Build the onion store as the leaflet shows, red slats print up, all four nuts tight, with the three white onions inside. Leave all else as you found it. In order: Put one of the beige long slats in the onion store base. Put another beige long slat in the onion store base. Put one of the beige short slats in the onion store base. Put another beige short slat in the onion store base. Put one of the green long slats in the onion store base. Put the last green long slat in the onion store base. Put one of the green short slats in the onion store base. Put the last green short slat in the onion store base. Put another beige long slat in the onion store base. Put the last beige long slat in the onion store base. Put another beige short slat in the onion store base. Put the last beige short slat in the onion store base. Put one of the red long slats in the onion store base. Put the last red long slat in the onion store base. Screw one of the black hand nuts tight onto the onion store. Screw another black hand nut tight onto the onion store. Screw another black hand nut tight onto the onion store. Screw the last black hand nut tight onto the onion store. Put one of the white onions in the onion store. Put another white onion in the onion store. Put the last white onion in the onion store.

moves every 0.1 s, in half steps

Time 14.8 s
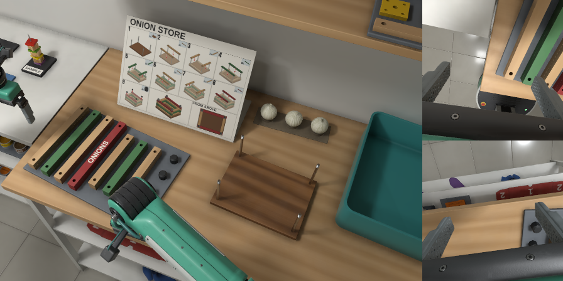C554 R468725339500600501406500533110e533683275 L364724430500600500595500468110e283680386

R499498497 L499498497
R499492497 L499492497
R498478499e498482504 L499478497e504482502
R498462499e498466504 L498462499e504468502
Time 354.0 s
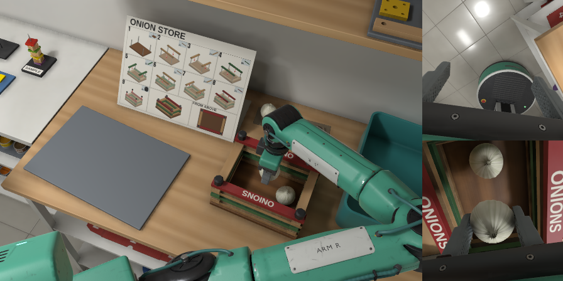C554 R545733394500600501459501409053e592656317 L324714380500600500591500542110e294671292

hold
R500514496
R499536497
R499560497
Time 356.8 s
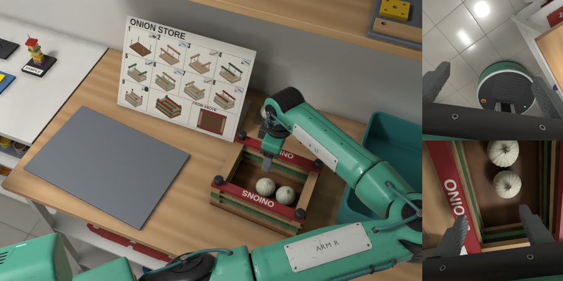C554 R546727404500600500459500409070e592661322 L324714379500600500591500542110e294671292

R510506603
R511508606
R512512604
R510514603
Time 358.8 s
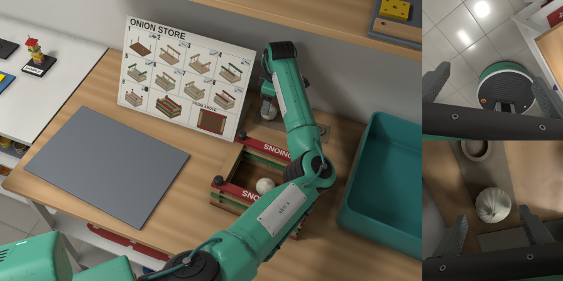C554 R553747465500600500459500409070e563705373 L324714380500600500591500542110e294671292

R503538493
R502536495
R500530496
R500522496
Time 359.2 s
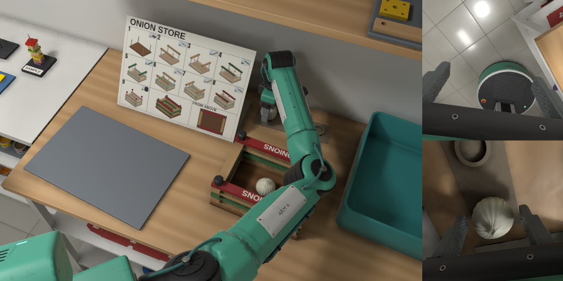C554 R554754465500600500459500409070e563707372 L324714380500600500591500542110e294671292

R500512496
hold
hold
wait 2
R499496497500500500497
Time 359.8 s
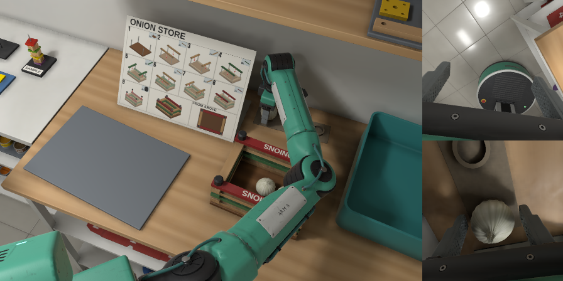C554 R554756465500600500459500409070e563708372 L324714380500600500591500542110e294671292

hold
R499496497500500500497
hold
R497498497500500500497
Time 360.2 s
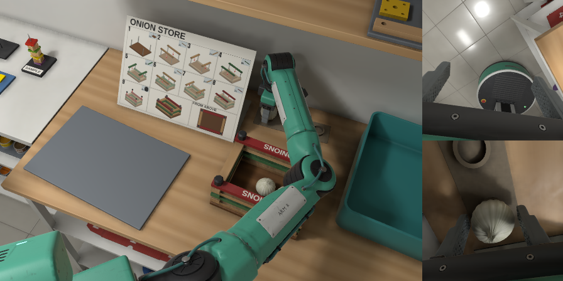C554 R554756465500600500459500409064e563708372 L324714380500600500591500542110e294671292

hold
R499498497500500500497
hold
R499496497500500500497
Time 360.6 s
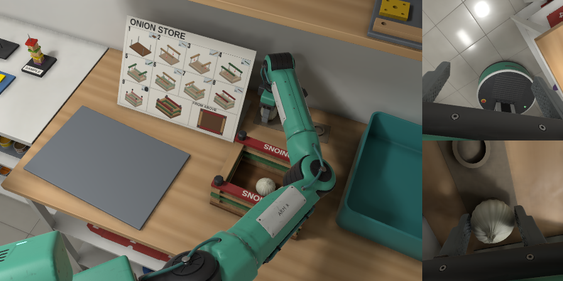C554 R554756465500600500459500409058e563708372 L324714380500600500591500542110e294671292

hold
R499496497500500500497
hold
R499496497502500501497
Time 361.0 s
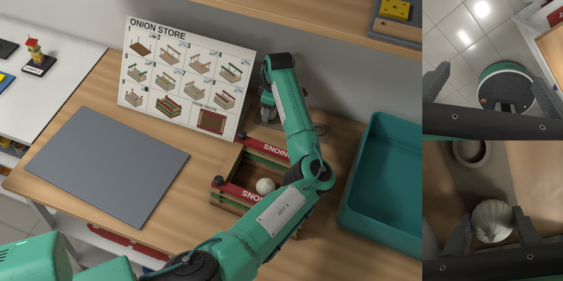C554 R554756465500600500459500409053e563708372 L324714380500600500591500542110e294671292

hold
R499494497501500498497
R499480497
R498460495
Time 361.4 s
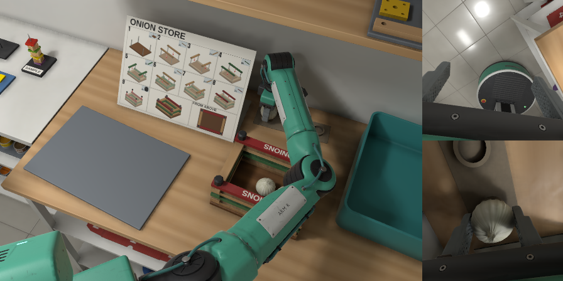C554 R554755465500600500459500409052e563707372 L324714380500600500591500542110e294671292

R503436479
R507418461
R509414436
R506422415
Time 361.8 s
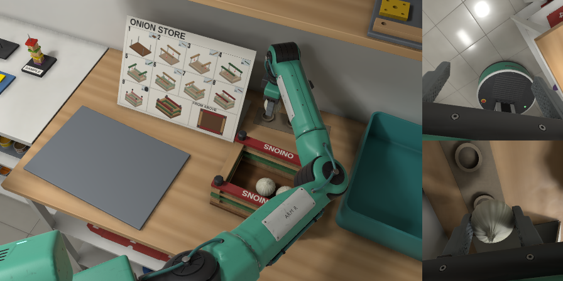C554 R555740458501600501459501409052e570702367 L324714380500600500591500542110e294671292

R497436402
R484444396499500502500
R472456393
R462464390
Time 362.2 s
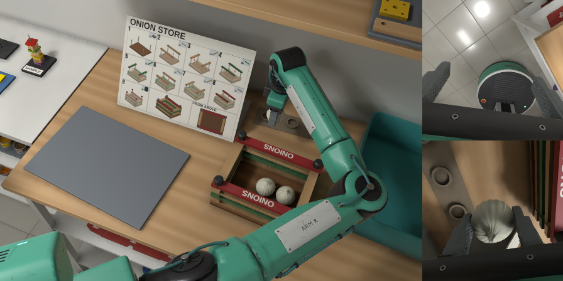C554 R552729437501600501459501409052e584689351 L324714380500600500591500542110e294671292

R453476391
R447484394
R442492396
R440498400
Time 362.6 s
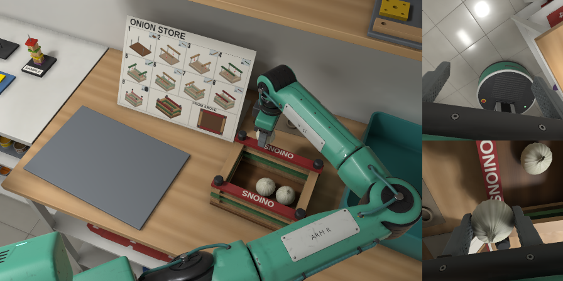C554 R542726416501600501460502408052e590673336 L324714379500600500591500542110e294671292

R443512408497502501500e510470463
R450524422
R466534449
R483536475499500502500
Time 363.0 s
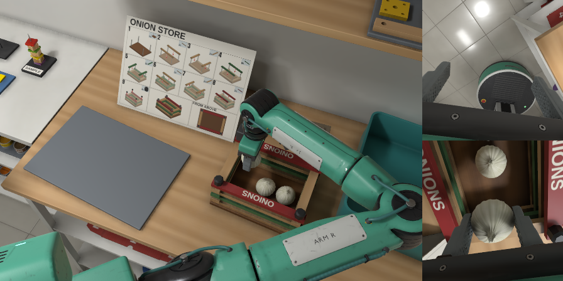C554 R533729401501600501459501409052e591667330 L324714379500600500591500542110e294671292

R495522491
hold
hold
hold
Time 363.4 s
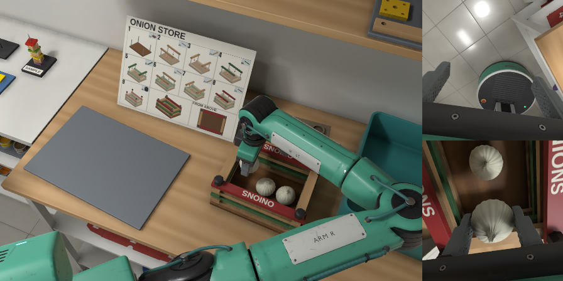C554 R532733400500600500459500409052e591666330 L324714380500600500591500542110e294671292

R499516497
R499536497
R499560497
R499574497
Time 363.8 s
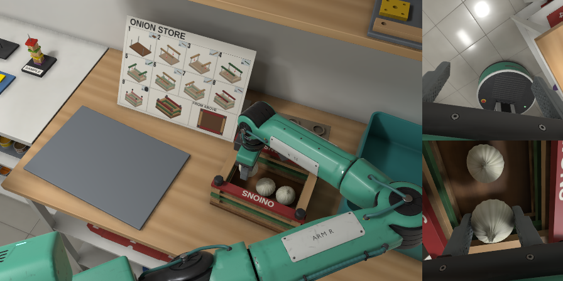C554 R532741400500600500459500409052e591667331 L324714380500600500591500542110e294671292

R500570496
R500556496
R499538497
R499524497
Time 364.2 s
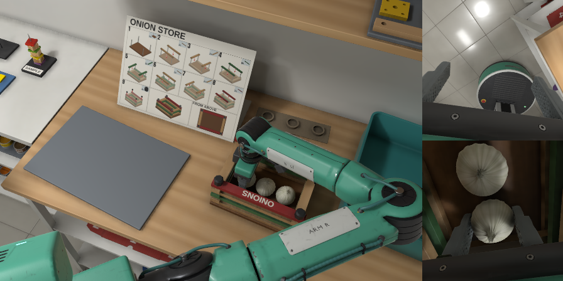C554 R532754400500600500459500409052e590670334 L324714380500600500591500542110e294671292

hold
R499500497
hold
hold
R499498497500500500518
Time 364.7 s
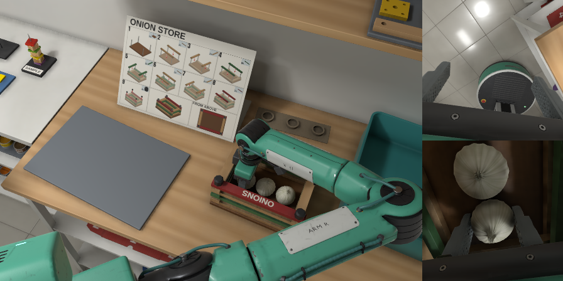C554 R532755400500600500459500409052e590670335 L324714379500600500591500542110e294671292

hold
hold
hold
R501488498
R501472498
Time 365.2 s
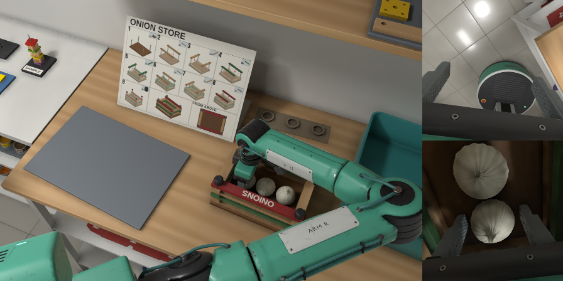C554 R532754400500600500459500409070e590670334 L324714380500600500591500542110e294671292

R498448499
R499424497
R501410498
R501404498e505498485
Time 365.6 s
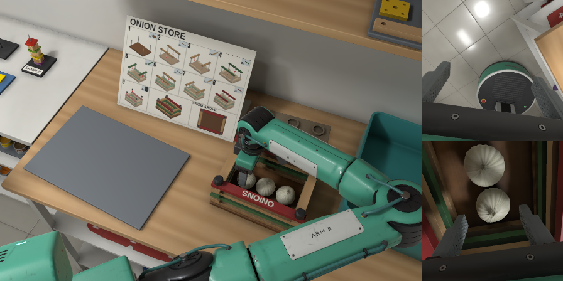C554 R532741400500600500459500409070e591667331 L324714380500600500591500542110e294671292

R494412495
R484424491
R463440479
R433452463
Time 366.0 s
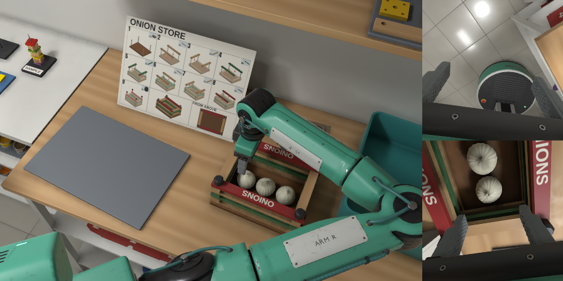C554 R528725398500600500459500409070e592667330 L324714380500600500591500542110e294671292

R432466460
R455482473
R478492486
R485494489
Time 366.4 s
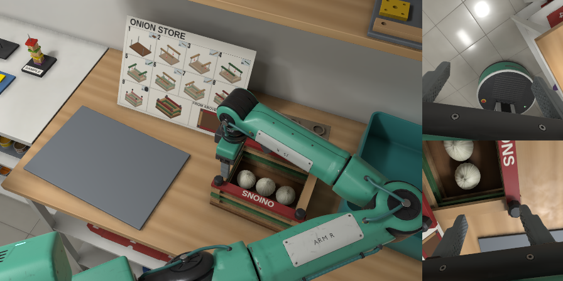C554 R518720392500600500459500409070e591672335 L324714380500600500591500542110e294671292

R485494489
R483494488
R485496489
R491496487500502500500e497480501
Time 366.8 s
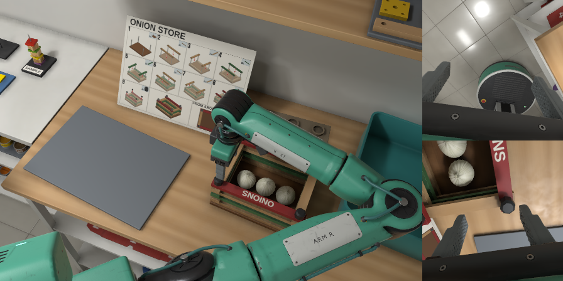C554 R515719390500600500459500409070e590674337 L324714380500600500591500542110e294671292

R492494488e494442493
R486494487e486420496
R481492489e479420502
R481494489e478426501
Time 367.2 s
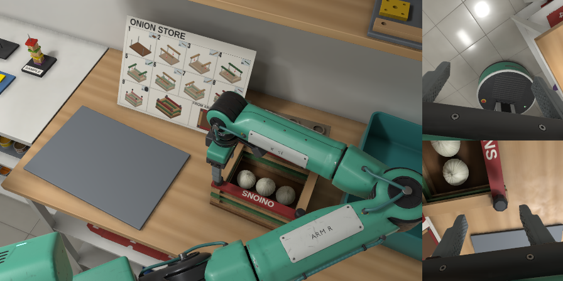C554 R512719388501600500458500409070e588659335 L324714379500600500591500542110e294671292

R483494490e479430497
R474490484e464404497
R454484470e427354495
R434478461e397328495
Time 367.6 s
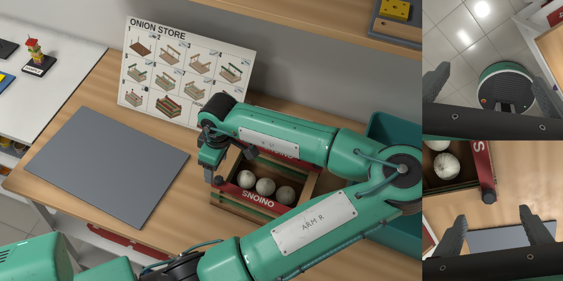C554 R508717386501600500459500409070e579637334 L324714380500600500591500542110e294671292

R420476455e375336495
R414474452e367360492
R428480456e388398491
R449484468e423438491
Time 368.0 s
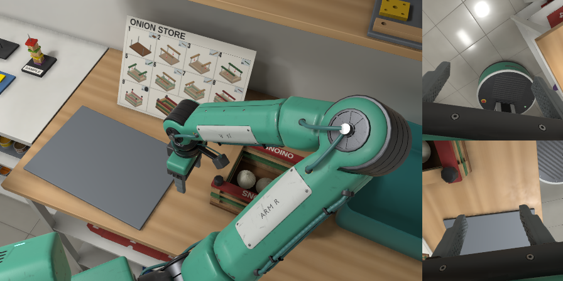C554 R489713376501600500459501409070e553607332 L324714379500600500591500542110e294671292

R473490481e461472498
Re487492500
R501498498
hold
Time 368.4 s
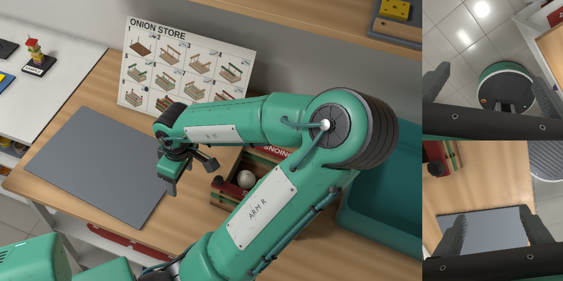C554 R486712374501600500459500409070e548604331 L324714379500600500591500542110e294671292

hold
hold
hold
R503498497
hold
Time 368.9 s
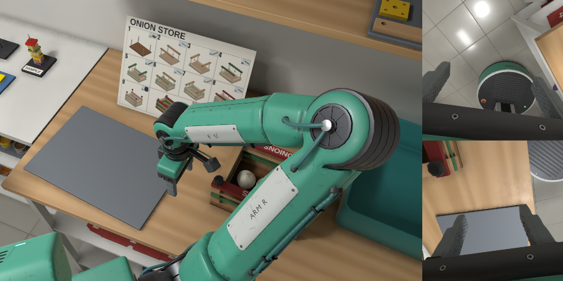C554 R486712374500600500459500409070e549604330 L324714379500600500591500542110e294671292

hold
hold
hold
hold
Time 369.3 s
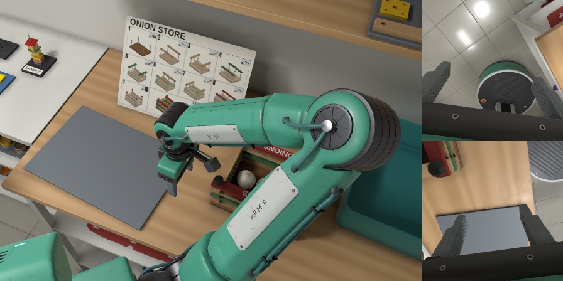C554 R486712374500600500459500409070e549604330 L324714379500600500591500542110e294671292

hold
R501498498
hold
hold
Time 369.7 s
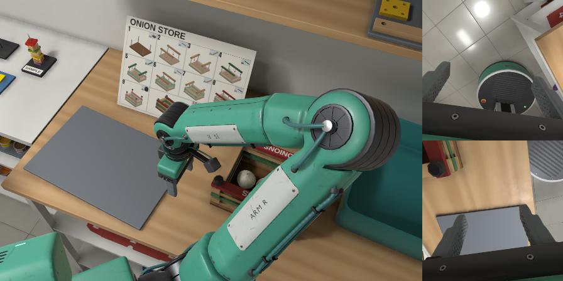C554 R486712374500600500459500409070e549604330 L324714379500600500591500542110e294671292

done
